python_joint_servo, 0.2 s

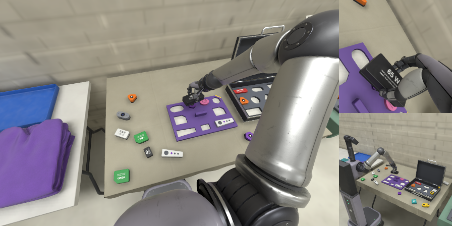R joints 140 27 -4 107 27 -3 -64, 514 -249 138, -7 -2 -100, 97 21 -8, 45, tips 13 10 104, 20 68 105, 6 68 105, -8 36 47. Torso joints 744. Base. Head -14 57. Camera 119 -20 663, 52 -13 -84, -25 -97 0
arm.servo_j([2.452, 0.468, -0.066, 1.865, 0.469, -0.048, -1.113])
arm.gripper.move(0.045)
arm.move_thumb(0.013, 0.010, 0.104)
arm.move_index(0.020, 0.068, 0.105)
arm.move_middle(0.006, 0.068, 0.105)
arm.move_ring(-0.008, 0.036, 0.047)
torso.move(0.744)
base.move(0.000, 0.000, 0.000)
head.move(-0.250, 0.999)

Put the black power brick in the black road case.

arm.servo_j([2.523, 0.584, -0.234, 1.822, 0.459, -0.146, -1.210])
arm.gripper.move(0.030)
arm.move_thumb(0.014, 0.028, 0.102)
arm.move_index(0.019, 0.058, 0.105)
arm.move_middle(0.005, 0.058, 0.103)
arm.move_ring(-0.008, 0.036, 0.046)
